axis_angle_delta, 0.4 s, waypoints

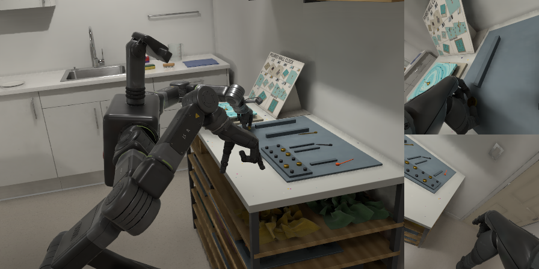R 340 -338 186, 0 1 -100, 100 0 0, 65, tips 15 -9 124, 15 99 126, 7 44 74, -10 40 66, -21 39 60. L 492 399 12, 1 0 -100, -49 -87 -1, 9, tips 17 -29 106, 18 -63 107, 7 -43 70, -9 -40 62, -21 -40 56. Base. Camera 181 -1267 645, 5 93 -36, 99 -9 -7

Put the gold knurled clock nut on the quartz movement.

right position: 0.0 0.0 0.0; rotation: 0.73 0.67 0.09 0.1; gripper: 6.5; thumb: 0.0 0.0 0.0; index: 0.0 0.4 -0.1; middle: 0.0 0.0 -0.1; ring: 0.0 0.0 -0.1; little: 0.0 0.0 0.0
left position: 0.0 0.0 1.8; gripper: 0.0; thumb: 0.1 -1.2 -0.4; index: 0.2 1.1 -0.4; middle: 0.0 0.0 -0.4; ring: 0.0 0.0 -0.4; little: 0.0 0.0 -0.3
base: 0.0 -0.1 0.0
